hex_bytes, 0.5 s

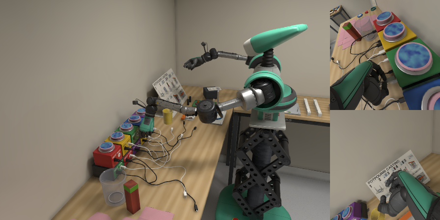R 131 532 1802, -73 47 -50, -49 16 86, 16, tips 17 25 107, 17 69 108, 7 44 74, -10 40 66, -21 39 60. L -161 788 1297, -16 94 31, 26 -26 93, 0, tips 15 -38 107, 19 -53 110, 6 -45 63, -10 -43 56, -22 -42 51. Base. Camera 895, -2 43 90, 100 4 0

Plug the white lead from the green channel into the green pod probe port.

8007FD7FD800800800D52800800800800800800800800800800800800800800800836803809800800800FFF800800800800800800800800800800800800800800800800800800
